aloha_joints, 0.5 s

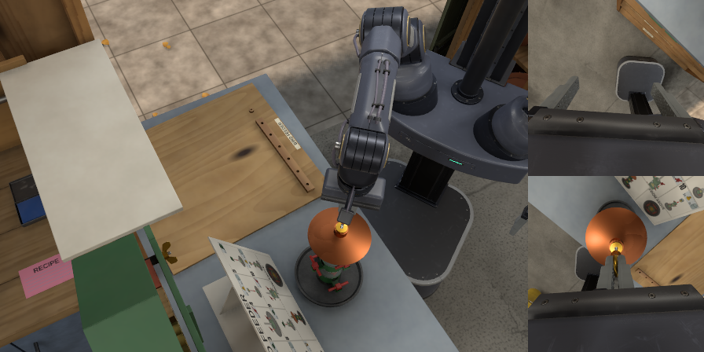R joints -22 50 -6 42 -15 94 -1, 601 -90 349, 0 0 -100, 32 -95 0, 5. L joints -8 12 -9 98 -19 70 5, 423 282 301, 0 0 -100, 0 -100 0, 110. Torso joints 585. Base. Camera 1114 30 1306, -45 -27 -85, -53 85 0
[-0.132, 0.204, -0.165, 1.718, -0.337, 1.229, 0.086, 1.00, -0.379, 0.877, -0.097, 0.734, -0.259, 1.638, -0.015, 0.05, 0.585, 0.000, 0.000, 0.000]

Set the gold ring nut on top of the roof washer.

[-0.132, 0.205, -0.165, 1.718, -0.337, 1.229, 0.085, 1.00, -0.372, 0.872, -0.097, 0.792, -0.260, 1.585, -0.009, 0.00, 0.585, 0.000, 0.000, 0.000]
